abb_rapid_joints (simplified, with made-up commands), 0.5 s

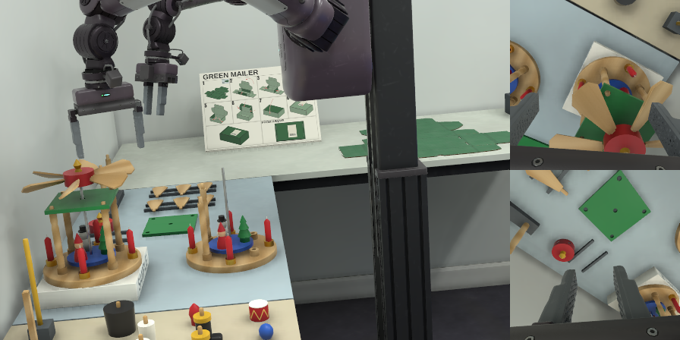R joints 115 63 -111 116 -71 10 94, 469 -221 297, 17 21 -96, -77 64 1, 36. L joints 129 44 -130 98 -75 25 69, 505 270 321, 0 0 -100, 93 36 0, 110. Torso joints 784. Base. Camera 234 1754 649, -1 -96 -26, -100 3 -9
T_ROB_R: MoveAbsJ [115.1,62.8,-110.6,116.4,-70.6,10.4,94.4], v10, fine, tool0;
T_ROB_R: g_MoveTo 36.0;
T_ROB_L: MoveAbsJ [128.6,44.0,-129.6,98.3,-75.2,24.6,69.3], v10, fine, tool0;
T_ROB_L: g_MoveTo 110.0;
Set_torso [783.7];
Set_base [0.0,0.0,0.0];

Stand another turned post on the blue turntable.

T_ROB_R: MoveAbsJ [107.7,60.4,-114.6,92.5,-65.9,13.6,72.1], v300, fine, tool0;
T_ROB_L: MoveAbsJ [128.6,44.0,-129.6,98.4,-75.2,24.6,69.3], v10, fine, tool0;
Set_base [0.1,-0.1,0.0];
